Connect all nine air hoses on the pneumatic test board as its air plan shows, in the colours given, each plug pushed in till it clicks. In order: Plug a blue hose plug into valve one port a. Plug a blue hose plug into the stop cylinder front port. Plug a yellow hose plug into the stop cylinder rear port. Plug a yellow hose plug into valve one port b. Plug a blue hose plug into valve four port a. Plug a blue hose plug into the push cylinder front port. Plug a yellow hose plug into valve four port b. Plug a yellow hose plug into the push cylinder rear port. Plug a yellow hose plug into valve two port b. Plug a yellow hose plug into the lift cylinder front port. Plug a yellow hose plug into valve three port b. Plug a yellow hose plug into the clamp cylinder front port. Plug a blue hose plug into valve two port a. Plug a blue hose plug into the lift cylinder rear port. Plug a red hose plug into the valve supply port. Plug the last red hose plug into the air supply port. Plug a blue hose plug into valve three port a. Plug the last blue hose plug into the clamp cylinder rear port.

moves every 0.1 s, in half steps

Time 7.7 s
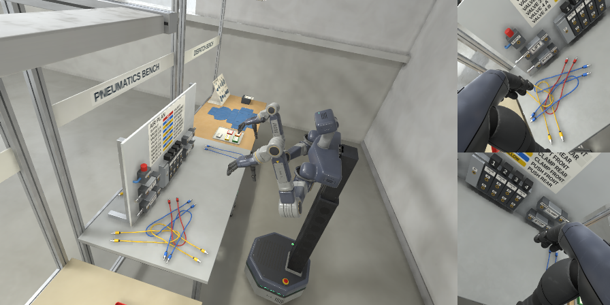C534 R558695597500600500407500536096t515488623i521606624m504606625r487607622l472604602e611710566 L541683478500600500593500464096t515512623i521394624m504394625r487393622l472396602e598698448

R503498502 L503498502
R503494502 L503494502
R503482502e500484500 L503482502e500484500
R504468501e501468498 L503466502e500468500
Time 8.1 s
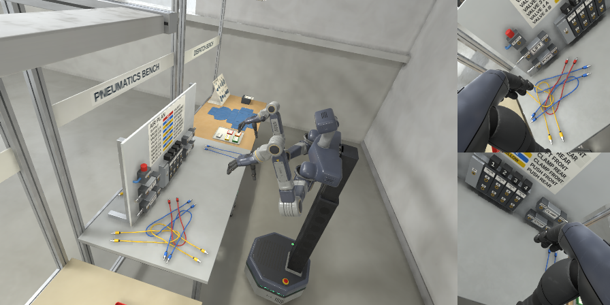C534 R557693597501600500407500536096t515488623i521606624m504606625r487607622l472604602e611708566 L541682478500600500593500464096t515512623i521394624m504394625r487393622l472396602e598696449

R504454501e500458500 L504454501e499458502
R504452501e498454503 L504450501e498456503
R503456502e499458502 L503454502e496460502
R503458502e500460500 L503458502e497460501
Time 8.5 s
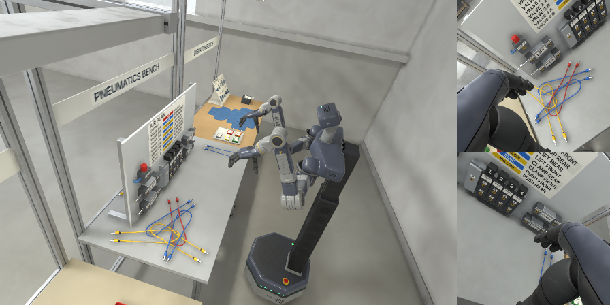C534 R558683597500600500407500536096t515488623i521606624m504606625r487607622l472604602e611698567 L541671478500600500593500464096t515512623i521394624m504394625r487393622l472396602e597686449

R503458502e500460500 L503458502e500460500
R503462502e500462500 L504460501e500462500
R503464502e500464500 L504462501e500464500
R504464501e500464500 L503462502e500466500
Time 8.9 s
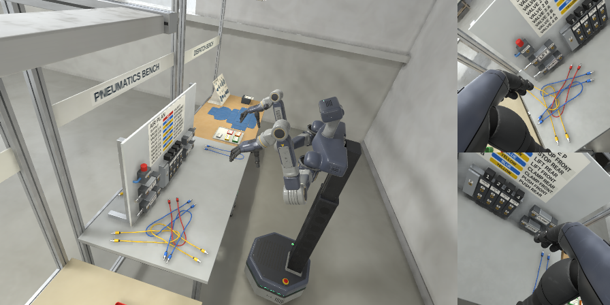C534 R558674597501600500407500536096t515488623i521606624m504606625r487607622l472604602e611690567 L541662478500600500593500464096t515512623i521394624m504394625r487393622l472396602e598678449

R504464501e500466500 L503464502e498468499
R503472502e502472497 L503472502e501474496
R503488502
hold
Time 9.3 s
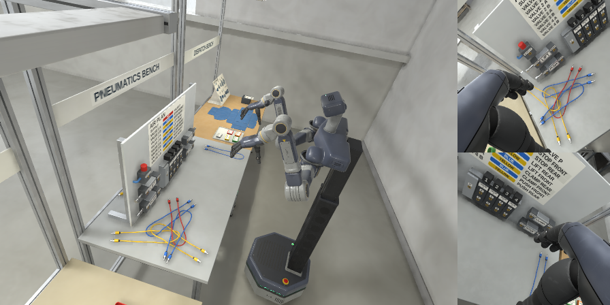C534 R558670597500600500407500536096t515488623i521606624m504606625r487607622l472604602e611684566 L541658478500600500593500464096t515512623i521394624m504394625r487393622l472396602e598672448

hold
hold
hold
hold
Lr500502500
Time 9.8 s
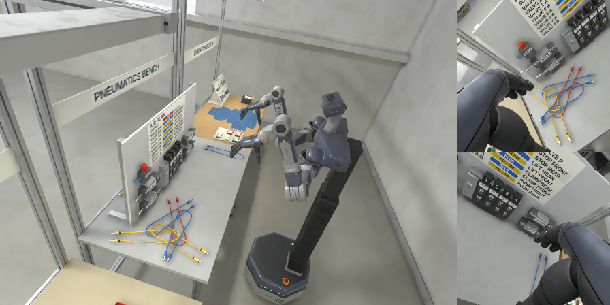C534 R558670597501600500407500536096t515488623i521606624m504606625r487607622l472604602e611684566 L541658478500600500593500464096t515512623i521394624m504394625r487393622l472396602e598672448

Li501500500m501500500r500520501l501508504
Li502500500r501552487l503537506
Lm502500500r502563458l507561486
Li502500500r502543447l507555457
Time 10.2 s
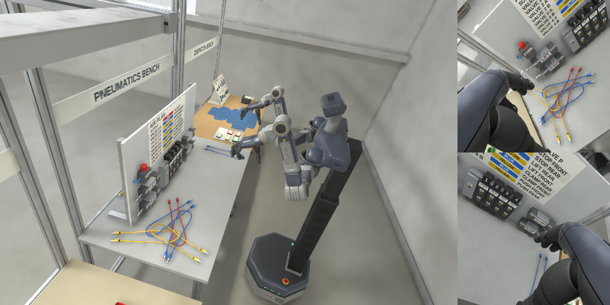C534 R558670597500600500407500536096t515488623i521606624m504606625r487607622l472604602e611684566 L541658478500600500593500464096t515512623i523395624m506394625r489455596l476447601e598672448

Lr502515460l504527453
Lr501502486l501504471
Lr500500498l500500493
Lr500500497l500500497
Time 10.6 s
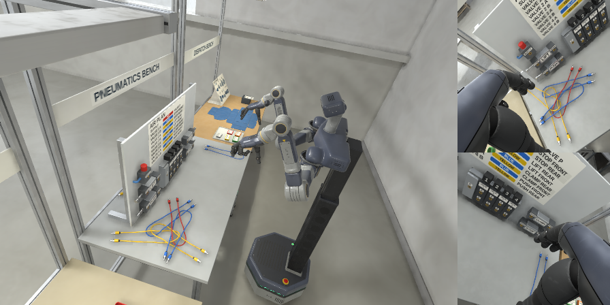C534 R558670597500600500407500536096t515488623i521606624m504606625r487607622l472604602e611684566 L541658478500600500593500464096t515512623i524395624m506394625r490460570l479462562e598672448

Rr500499500 Lr500500498l500500498
Ri501500500m501500500r500480501l501492504 Lr500500498
Ri502500500m502500500r501448487l503463506 Lr500500498
Rr502437457l507439486
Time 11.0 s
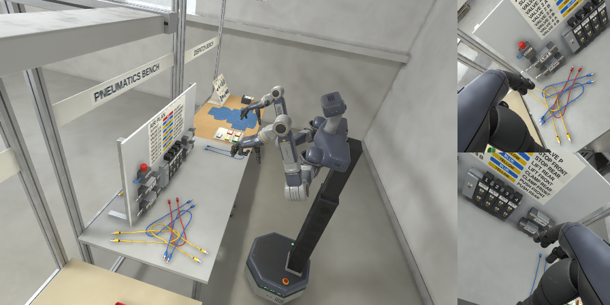C534 R558670597500600500407500536096t515488623i522605624m505606625r488569617l473581609e611684566 L541658478500600500593500464096t515512623i524395624m506394625r490460567l479461560e598672448

Ri502500500r502457447l507445457
Rr502485460l504473453
Rr501498486l501496471
Rr500500498l500500493
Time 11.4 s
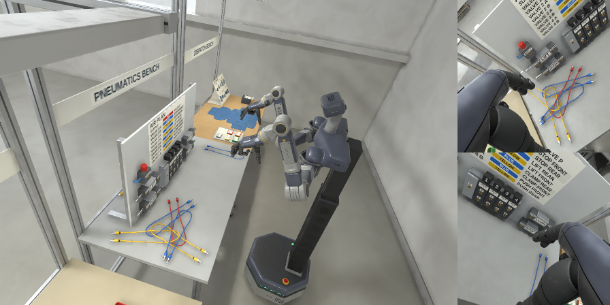C534 R558669597500600500407500536096t515488623i524605624m506606625r490540569l479539562e611684566 L541658478500600500593500464096t515512623i524395624m506394625r490460566l479461560e598672448

Rr500500497l500500497 L503502502t500496501i500507501m500504500
Rl500500498 L502520504501492503500t500488501i500515501m500512500e514518490
Rr500500498 L501544506501484506500t500489501i500514501m500512500e521540483
Rr500500499 L502568508503478507500t500487500i500511500m500512500e522564481
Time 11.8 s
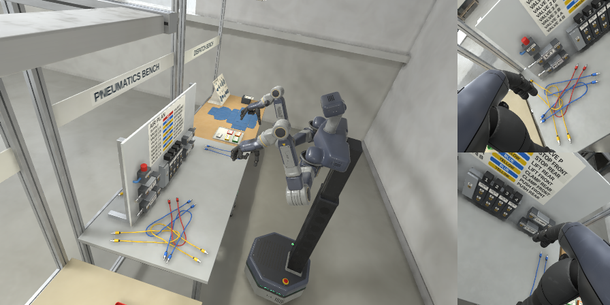C534 R558669597501600500407500536096t515488623i524605624m506606625r490540567l479539560e611684566 L540665479498600501596502472079t515501624i524409626m506405625r490460566l479461560e600676447

L498584511502474508500t500488500i500511500m500512500e524574482
L497590512502472508500t500487500i500511500m500512500
L497590512502472508500t500487500i500511500m500512500
L498590513501474510500t500488500i500512500m500512500
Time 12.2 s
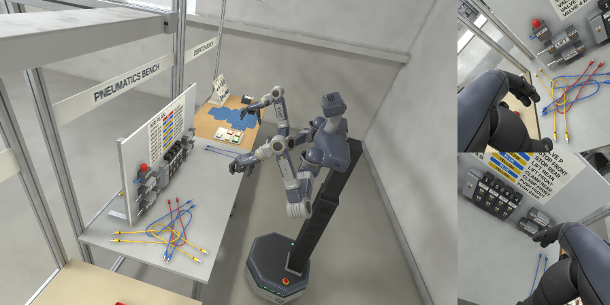C534 R558669597501600500407500536096t515488623i524605624m506606625r490540566l479539560e611684566 L539685481491600501599509492050t515486624i524422626m506420625r490460566l479461560e605693444

L498590513501474510500t500490500i500511500m500512500e527574503
L497590512500476507500t500491500i500506500m500511500e527570506
L498590511500476507500t500498500i500504500m500505500e527568510
L497590512499476509500t500497500m500503500e525570517
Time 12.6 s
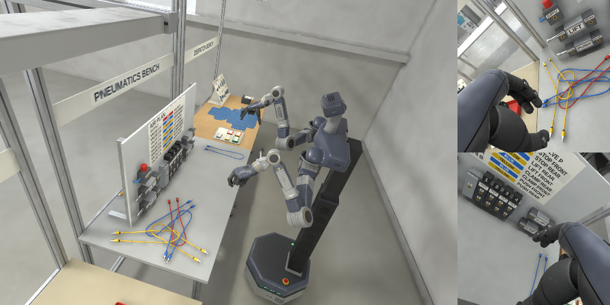C534 R558670597501600500407500536096t515488623i524605624m506606625r490540566l479539560e611684566 L537705483485599499598515511031t515478624i524431626m506431625r490460566l479461560e611709445

L497590512497476508500t500501500e524568521
L497592512497476508500t500493499i499504499m500504499r500499499l500500499e524566525
L497584512497478508500t500497500i500500499m500501500r500499500l500499500e523562527
L502550508499486504500t500494499i500502499m500503499e514538519
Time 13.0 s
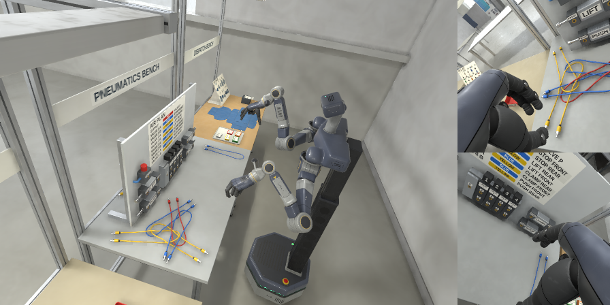C534 R558670597501600500407500536096t515488623i524605624m506606625r490540566l479539560e611684566 L536724486480598495594520527025t515473624i523434625m506434625r490459566l478461559e617723450

L502514504t500501500i500498500m500498500r500500501l500500501
hold
hold
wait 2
L506496502
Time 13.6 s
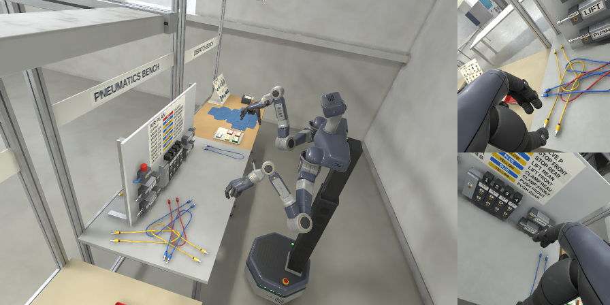C534 R558669597500600500407500536096t515488623i524605624m506606625r490540566l479539560e611684566 L536725486480598494594521528027t515474624i523432625m506432625r490460566l478461560e617725451

hold
hold
L503498502
L503498502
hold
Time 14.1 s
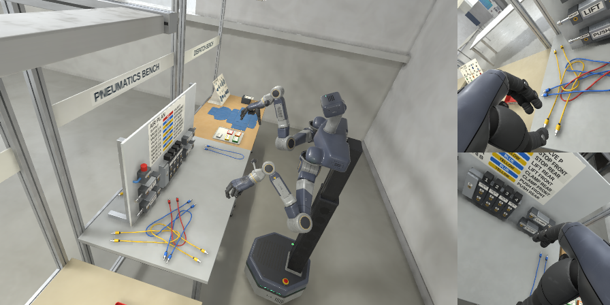C534 R558669597500600500407500536096t515488623i524605624m506606625r490540566l479539560e611684566 L536724486480598494594521528027t515474624i523432625m506432625r490460566l478461560e617725451

B501502500
B504507501
B509515503
B514523504
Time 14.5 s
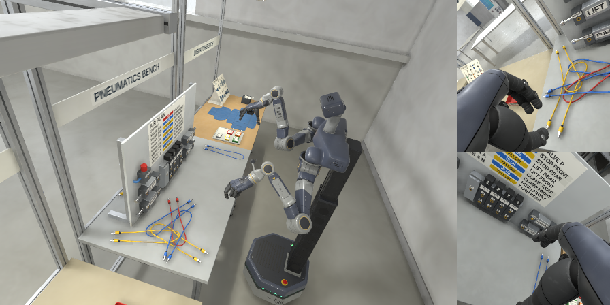C534 R554669594500600500407500535096t515488623i524605624m506606625r490540566l479539560e608684564 L533724483480598494594521529027t515474624i523432625m506432625r490460566l478461560e615725449

L496504495500500500500 B518530506
B521536507
B525542508
B528548508
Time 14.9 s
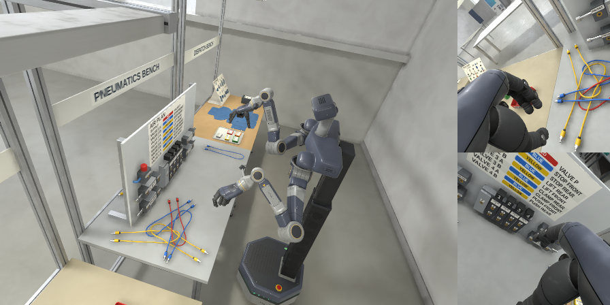C534 R537670578500600500406500533096t515488623i524605624m506606625r490540566l479539560e594684551 L519724467480598493593521531027t515474624i523432625m506432625r490460566l478461560e603725437

B531552509
B532555510
B534558511
B534559511
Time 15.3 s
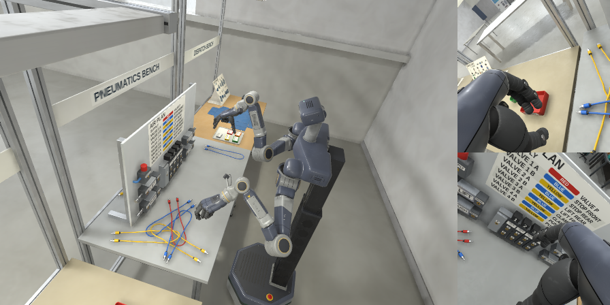C534 R514670556500600500405500530096t515488623i524605624m506606625r490540566l479539560e573684531 L499724444480598493592521533027t515474624i523432625m506432625r490460566l478461560e585725417

B535559511
B534558511
B533556510
B531553510
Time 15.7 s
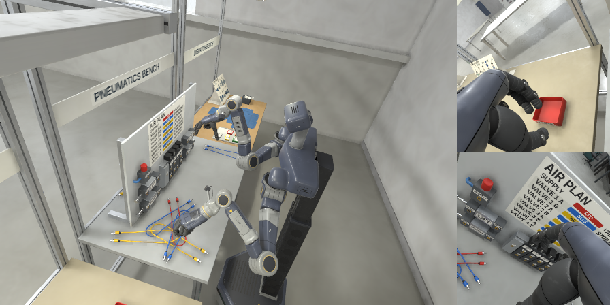C534 R491670532501600500404500527096t515488623i524605624m506606625r490540566l479539560e550684510 L480725420481598492591521536027t515474624i523432625m506432625r490460566l478461560e567725396

B529549509
B526545508
B523539507
B519532506
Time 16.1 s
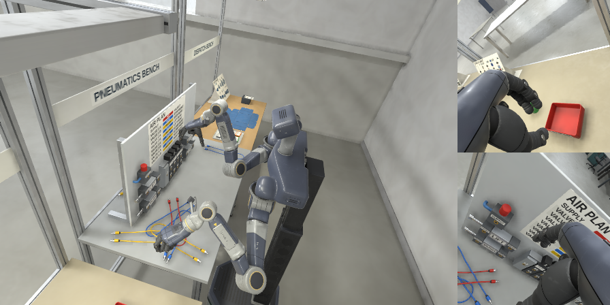C534 R475670514501600501403500525096t515488623i524605624m506606625r490540566l479539560e534684492 L466725402481598492590521539027t515474624i523432625m506432625r490460566l478461560e553725379

B515525505
B511518504
B506510502
hold
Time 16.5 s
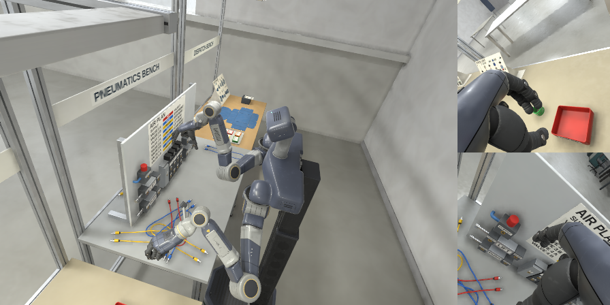C534 R469670508501600501403500524096t515488623i524605624m506606625r490540566l479539560e526684485 L462725395481598492590521539027t515474624i523432625m506432625r490460566l478461560e547725371

hold
hold
hold
hold
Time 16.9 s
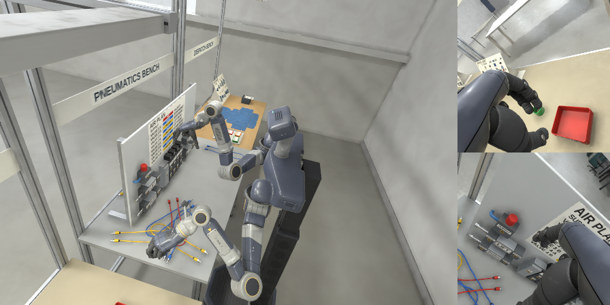C534 R470669509500600500403500524096t515488623i524605624m506606625r490540566l479539560e527684485 L462724396481598492590521539027t515474624i523432625m506432625r490460566l478461560e547725371

hold
hold
hold
hold
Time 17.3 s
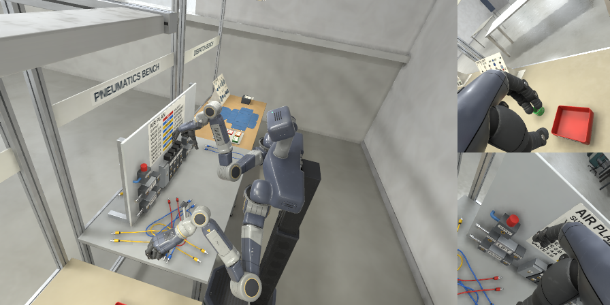C534 R470670508500600500403500524096t515488623i524605624m506606625r490540566l479539560e527684485 L462725396481598492590521539027t515474624i523432625m506432625r490460566l478461560e547725371

hold
R501538481499500502500t500506501i500490501m500493500e532524471
R499578458497500501500t500512501i500485501m500488500e564542444
R501594448497500501500t500512501i500486500m500488500e579544439
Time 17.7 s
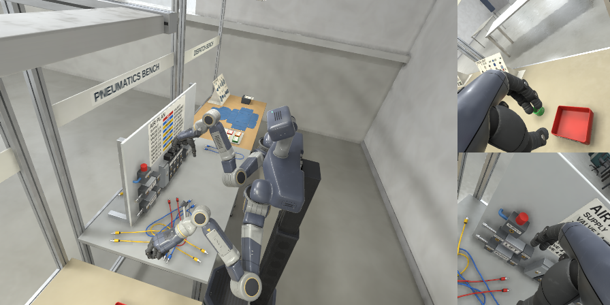C534 R469680502500600499403501524084t515496624i524593626m506597625r490540566l479539560e533688479 L462724396481598492590521539027t515474624i523432625m506432625r490460566l478461560e547725371

R502592451t500513500i500489500m500488500e575542452
R500594452499500502500t500512500i500488500m500488500e565550467
R498594456498500503500t500513500i500487500m500488500
R498592456496500502500t500513500i500488500m500488500
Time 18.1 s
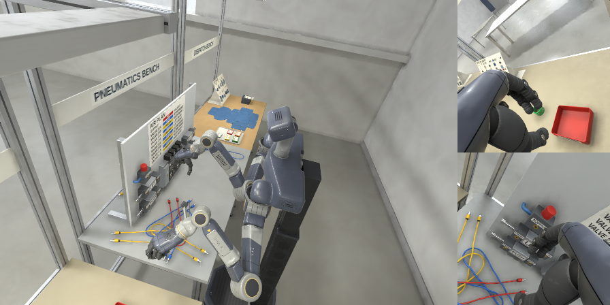C534 R468701491499600497403499524054t515511624i524578625m506583625r490540566l479539560e547700471 L462724396481598492590521539027t515474624i523432625m506432625r490460566l478461560e547725371

R498590453t500511500i500488500m501488500
R499592451496500502500t500510500i500495500m501488500
R500592452t500509500i500495500m500495500
R500592452t500502500i500497500m500495500
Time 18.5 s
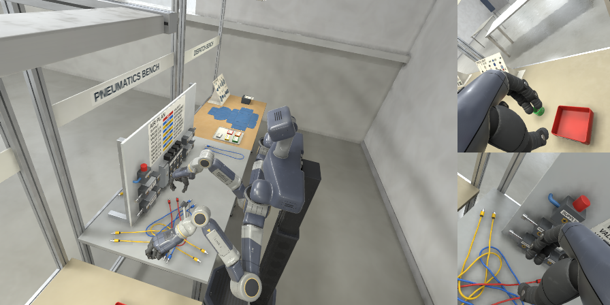C534 R467719482498600495403499524034t515522624i524571625m507571625r490540566l479539560e556715472 L462724396481598492590521539027t515474624i523432625m506432625r490460566l478461560e547725371

R500592452496500502500t500503500m500497500
R499590454t500503499m500497499
R498590453496500502500t501513497i499494498m500494498r500500498l500501498
R499592451t500502500i500498500m500498500r500500499l500501500
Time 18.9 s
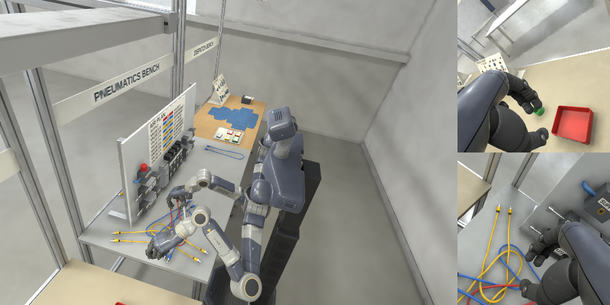C534 R466742470497600493403499524020t516530623i523565625m506566624r490540565l478539559e562726476 L462724396481598492590521539027t515474624i523432625m506432625r490460566l478461560e547725371

R500592452496500502500t501507499i499496499m500496499r500501498l500500499
R500590452t499495502i500504501m500503501r500500501l500500501e518526517
R499590454496500502500e513520513
R498590453m500503501e506520513
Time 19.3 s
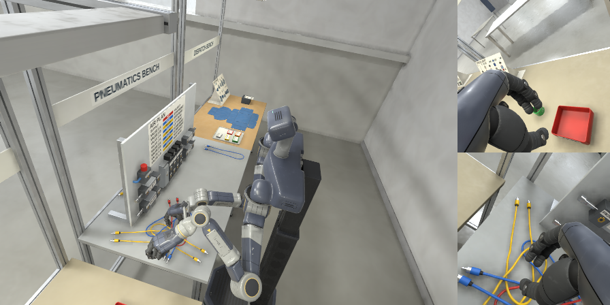C534 R466760460496600491403498524024t515528624i523567625m506567625r490540566l478539559e566732480 L462724396481598492590521539027t515474624i523432625m506432625r490460566l478461560e547725371

R499592454496500502500e500518514
R498584456
R498572463496500502500
R502542479
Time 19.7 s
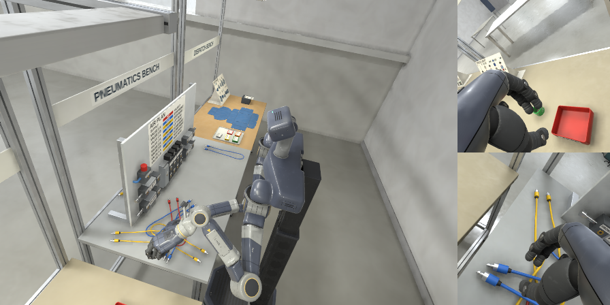C534 R465780449495599489403498524027t515526625i523568625m506568625r490540566l478539559e565735483 L462725396481598492590521539027t515474624i523432625m506432625r490460566l478461560e547725371

hold
hold
hold
hold
R502498501
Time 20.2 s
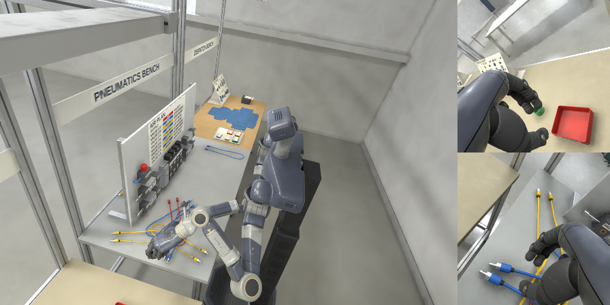C534 R465781449495599488403498524027t515526625i523568625m506568625r490540566l478539559e565736483 L462724396481598492590521539027t515474624i523432625m506432625r490460566l478461560e547725371

R505516503t500504499i500499500m500499500
R511548505500498500500t501511497i500496499m500496499r500500498l501500499
R514568507t500504499i500499500m500499500r500501500l501500500
R512564508t501509498i500496499m500496499r500500498l501500499
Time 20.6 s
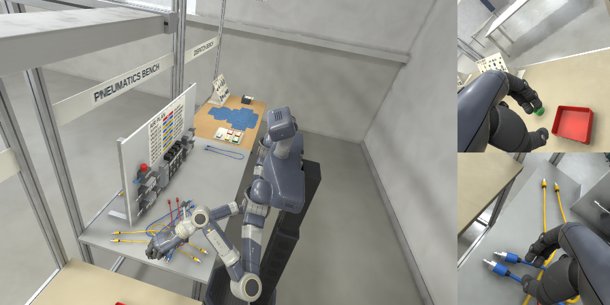C534 R467792450495599489403498523017t515533623i523566625m506566625r490540565l479540559e565739486 L462724396481598492590521539027t515474624i523432625m506432625r490460566l478461560e547725371

R507548504t501514495i499493498m499493497r500500497l500500497
R504534501t502518494i499491498m499491497r500500497
R503520499t499491502i501502501m500502501r500500502l500500501
R503508502t499484505i501505502r500500502l500499502
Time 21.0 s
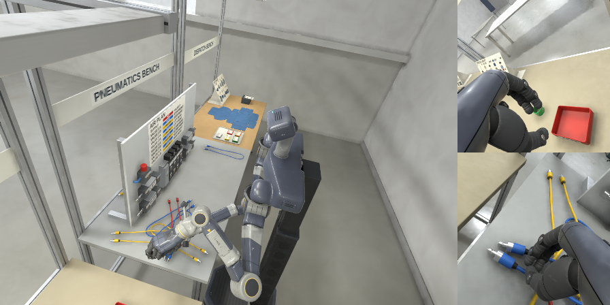C534 R467798450495599488403498524004t516542621i523561624m506561623r490540564l479539558e565741488 L462724396481598492590521539027t515474624i523432625m506432625r490460566l478461560e547725371

Rt498481506r500500502
R503500502500498500500t499486503m500502501r500500501l500500501
Rt499488502
Rt499490502
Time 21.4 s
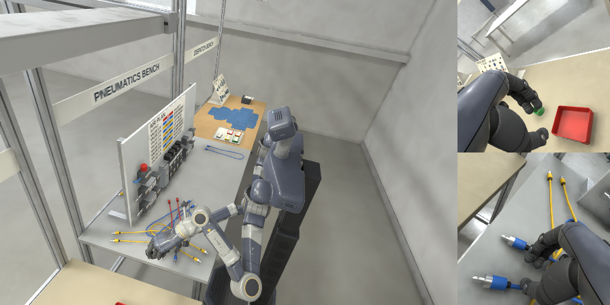C534 R467798450495599488403498523021t515528624i524564625m506565625r490540566l479539559e565741488 L462724396481598492590521539027t515474624i523432625m506432625r490460566l478461560e547725371

hold
R504502501
R501502491
R496502481t500497500
